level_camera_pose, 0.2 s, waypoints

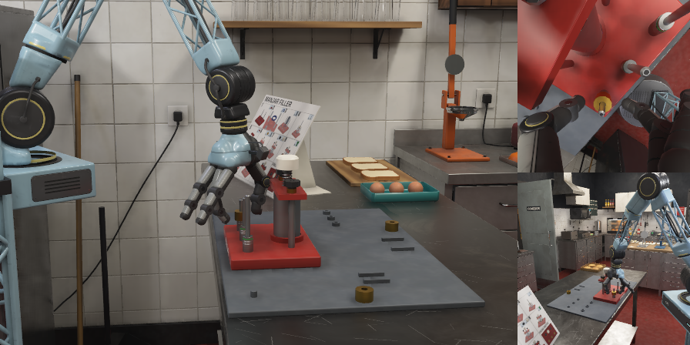R -41 381 1457, 7 100 1, -78 6 -62, 64, tips 0 -45 176, 30 124 157, 0 42 178, -30 124 157. Base. Camera 465, 0 20 98, 100 0 0
R490595614507600501422506438064t500500500i500500500m500500500r500500500 B500500500

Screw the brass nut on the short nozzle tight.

R487595605507600501422506438065i500501499
